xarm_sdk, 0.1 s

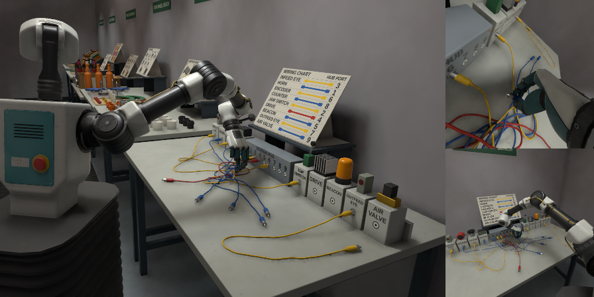R 424 -536 72, -1 1 -100, -87 -50 0, 9, tips 13 33 124, 24 56 125, 8 59 126, -10 43 56, -22 41 51. Base. Camera -843 -597 522, 95 10 -29, 11 -99 3
arm.set_servo_cartesian([424.4, -535.5, 72.0, 180.0, 0.6, -60.0])
arm.set_gripper_position(79)
arm.move_thumb(13.1, 33.3, 124.3)
arm.move_index(24.5, 55.7, 125.4)
arm.move_middle(7.6, 58.6, 125.7)
arm.move_ring(-10.2, 42.6, 56.2)
arm.move_little(-21.6, 41.4, 51.1)
base.move(0.0, 0.0, 0.0)

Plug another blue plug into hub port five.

arm.set_servo_cartesian([423.5, -534.6, 73.7, 180.1, 0.4, -60.0])
arm.set_gripper_position(0)
arm.move_thumb(17.1, 54.4, 116.4)
arm.move_index(21.8, 45.1, 121.6)
arm.move_middle(6.1, 47.4, 120.7)
arm.move_ring(-10.6, 42.1, 55.9)
arm.move_little(-21.1, 41.4, 50.9)
base.move(28.8, -25.4, 2.2)
